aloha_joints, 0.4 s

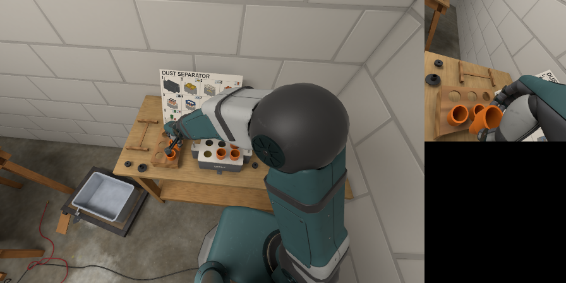R joints -60 24 117 1 0, 313 477 204, 0 1 -100, 50 87 1, 38, tips 16 20 124, 21 72 125, 4 73 125. Torso joints 709. Base. Head 21 58. Camera 4 198 826, 49 19 -85, 35 -94 0
[-1.055, 0.426, 2.045, 0.016, 0.005, 0.40, 0.016, 0.020, 0.124, 0.021, 0.072, 0.125, 0.004, 0.073, 0.125, 0.709, 0.000, 0.000, 0.000, 0.360, 1.017]

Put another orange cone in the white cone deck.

[-0.891, 0.311, 2.262, -0.076, -0.003, 0.24, 0.015, 0.035, 0.121, 0.020, 0.063, 0.123, 0.004, 0.067, 0.123, 0.709, 0.000, 0.000, 0.001, 0.360, 1.017]
